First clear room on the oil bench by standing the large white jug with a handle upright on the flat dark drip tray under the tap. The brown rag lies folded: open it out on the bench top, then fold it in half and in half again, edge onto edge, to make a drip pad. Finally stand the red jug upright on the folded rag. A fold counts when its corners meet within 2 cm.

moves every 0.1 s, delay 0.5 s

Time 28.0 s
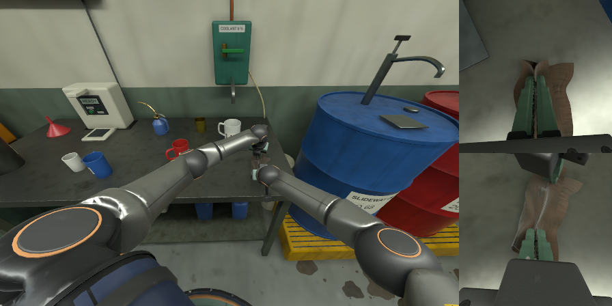C540 R532631372500571571600501499003e561566268 L539633401515589543594502465003e474578330

R483466485500493508500 L476468487501493508500
R481467481501491509500 L472468483501491509500
R480468478501490510500 L469469481500490510500
R481470478501490510500 L470470480500489510500e489484505
R483474481500490509500 L473474481501490509500e489478506
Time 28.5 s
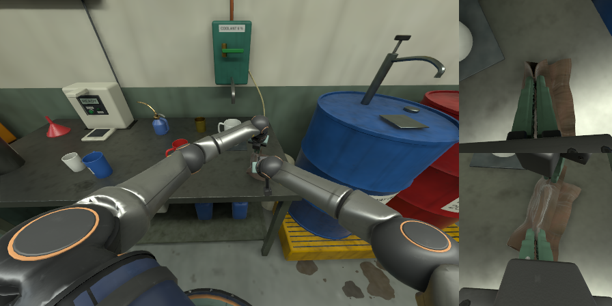C540 R528620371494571570600506501003e566559268 L535622400509589544594506467003e471573333

R485477484500491508500 L475478483501492508500e489476506
R490484488500494506500 L482485489500494506500e492483503
R494491493501497503500 L489491493500496504500e498489502
R497496497 L495496497
R499499499500499501500 L498499499500499501500
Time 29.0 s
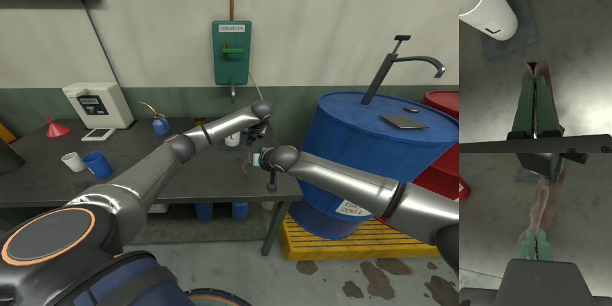C540 R519603361472567569596522517003e579550264 L521605392488588545596522482003e464567336

hold
hold
L500500501
hold
hold
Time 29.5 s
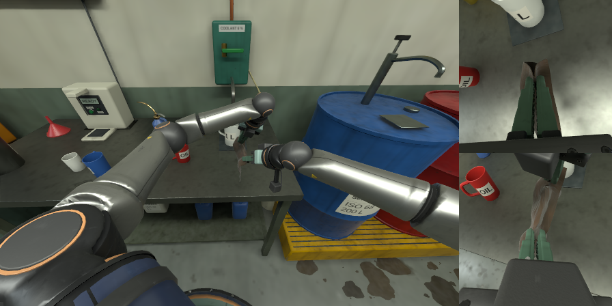C540 R514595356460563566592530526003e584549262 L513597386476586545595530492003e460559337

hold
hold
hold
hold
hold
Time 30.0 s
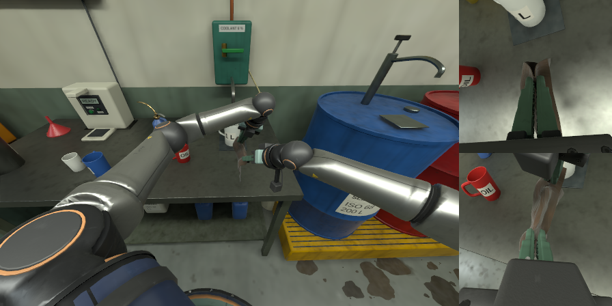C540 R514595356459563566591531527003e585549262 L513597386476586544595531492003e460559337

hold
R496504499 L496505500
R492509499 L492510500
R494518499500500498500 L494518500500500499500
R501524499500500497500 L501523501500500497500
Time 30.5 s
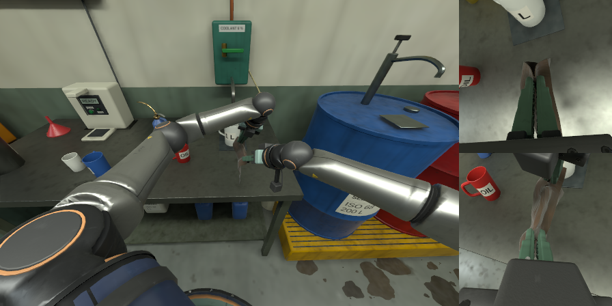C540 R514595356459563566591531527003e585549262 L513597386476586544595531492003e460559337

R516526500500500495500 L515527501500500495500
R528527500500500493500 L528527501500500493500
R534527500500500492500 L534527501500500492500
R534528500500500491500 L533527502501499491500
R531528500500500491500 L530527502501499491500
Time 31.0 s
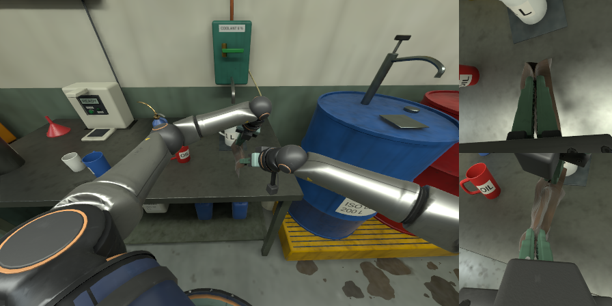C540 R512599356460564566592530527003e583551263 L511601386476586544595530492003e458561337

R528527499500500491500 L528526501501500491500
R524523499500500492500 L524523501501500492500
R520520500500500494500 L520520501501500493500
R518519500500500495500 L518518502501500494500
R518518500500500495500 L517518501500500495500
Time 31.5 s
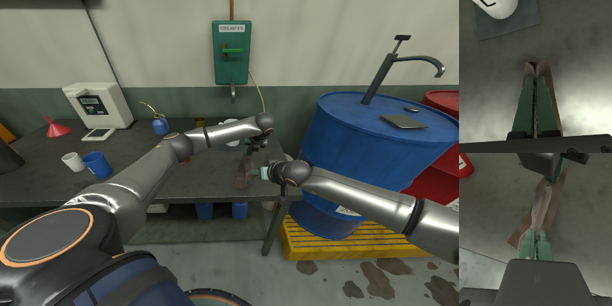C540 R525614356469568566595517527003e586555261 L524616386487589544598518492003e464568335

R515514500500500496500 L514515501500500496500
R510511499500500497500 L510511501501500497500
R505506499 L505506501
L501502501
L500500501
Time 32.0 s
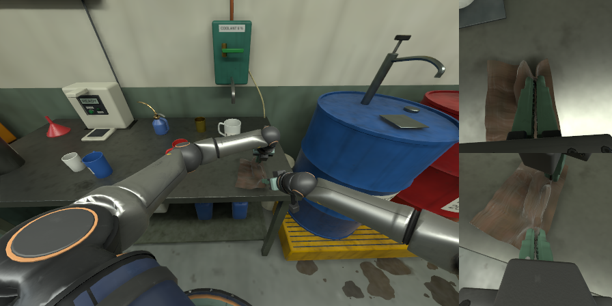C540 R537626356478571566596505527003e588559259 L537628387499589545600504493003e470574333

hold
R500499500499501500490
R500500500499507500500 L499501501
R499502501500513500500 L499502501
R498503501500516499500 L499502501
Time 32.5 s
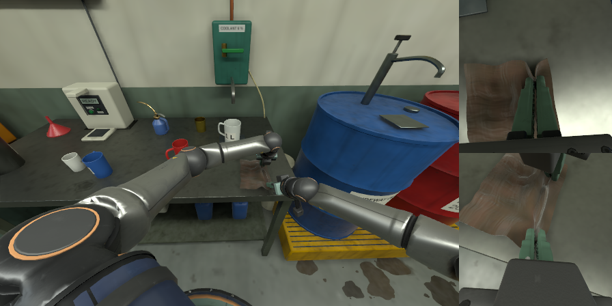C540 R542631356481572567596500527003e588561259 L541633387503589545600500493003e474576331

R499503501500516499500
R500503501499511500500 L499503501
R501503501499505500510 L500503501500500500508
R502503500499501500508 L501503501
R504503500499500500515 L503503501499500500514
R505502500 L504502500
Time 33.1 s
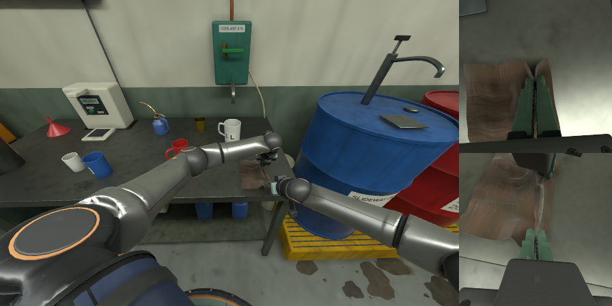C540 R542631357491572569599500512003e586563260 L541633387503589545600500493003e474576331

R505502500499501500512 L504502500500500501509
R505502500 L505502499
R504502500500500500509 L505503500500500500508
R505502500 L505503500
R504502500499500501508 L504503499499501500508
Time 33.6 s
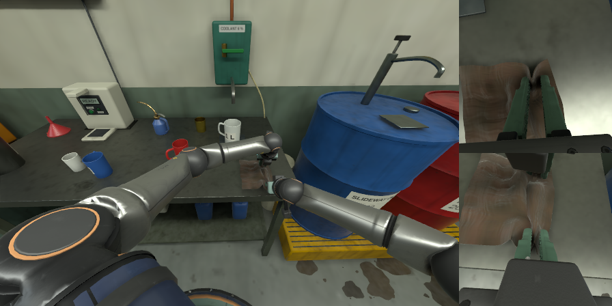C540 R543632357498572569600500503015e584564261 L542633387504589545600500493018e475576331

R505503501 L505504499
R505503501499500500509 L504504500499500500509
R506503500 L505504499
R505503500500501500508 L505504499499500500508
R506503501 L506504499
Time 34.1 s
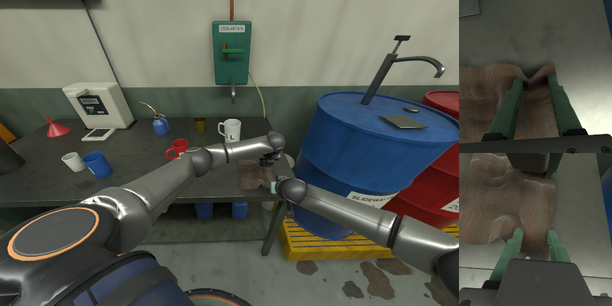C540 R545632357498572570600500503036e585564260 L545633387503589546600500493035e477575330

R504503501499500500500 L504504499
R504503501 L503504499500500500500
hold
hold
hold
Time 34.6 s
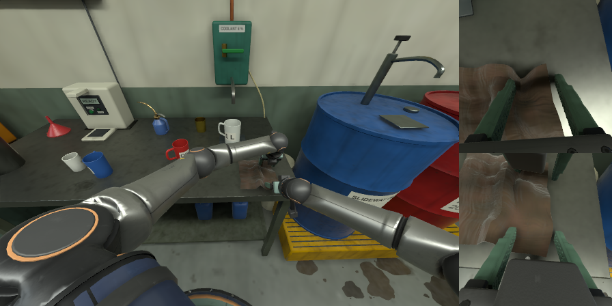C540 R548632357498572569600500503060e587563260 L547633387504589545600500492059e481575329

R502498500 L501499499
R501493501 L500493499499500500497
R497482502 L496483500499500500497
R489475501500498500483 L490475500499500499486
R475481502500494500500 L475482500
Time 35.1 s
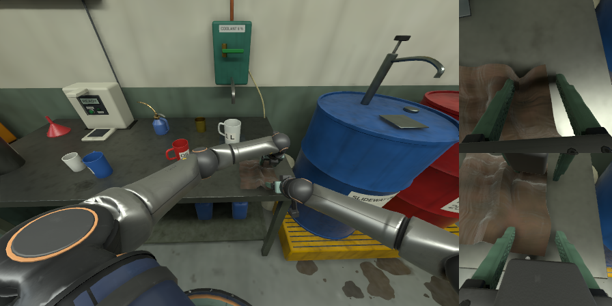C540 R549632358497572569600501503060e587563259 L548633387503589546600501493060e482575329

R460492503500491500469 L460493501500500500480
R452498504500490500500 L452500502
R453501503500490500479 L453501501500501500486
R462506502500492500500 L462506501
R471511502500494500500 L471512501
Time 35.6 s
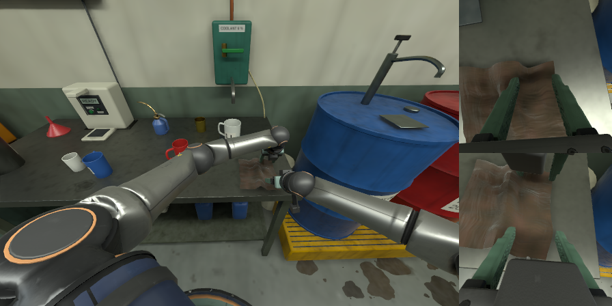C540 R546624358496572569600500505054e587559260 L545626387504589545600500493044e479572331

R484513501 L484514501
R495511500 L495511500
L500507500
R500502500
hold
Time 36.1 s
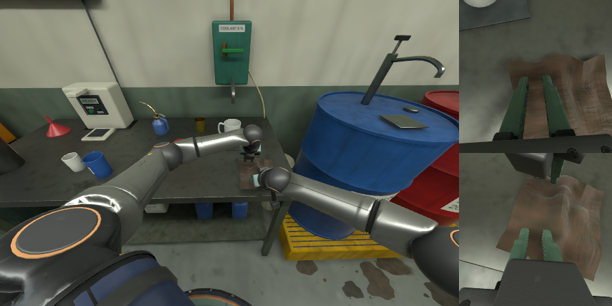C540 R524625359485573567598500521020e577559265 L523627388504589545600500492020e455574334

R500500500500499500500
hold
hold
hold
R500504500501501500500 L500504500
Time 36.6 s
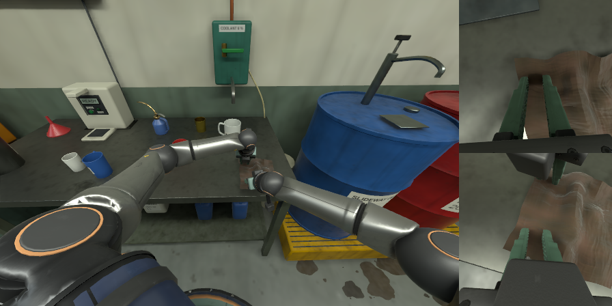C540 R521629359484573567597500523020e573562266 L520631388504589545600500492020e451576334

R500507500 L500507500
R499508500501500500500 L500508501
R499505500 L500506501
R499503499 L500504501
L499503500
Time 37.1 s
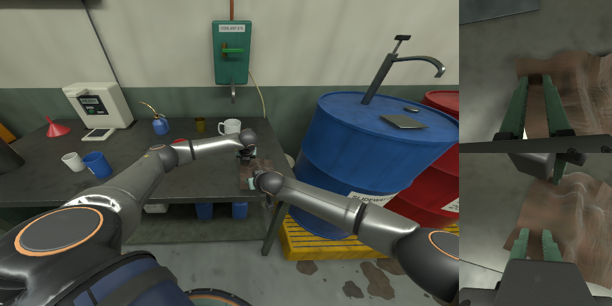C540 R521629359484572567597500524020e573562266 L520631388504589545600500492020e451576334

R498502500 L497503501
R496502501 L495503501
R492501500 L492502501
R490501499 L489503501
R489501498 L487503502
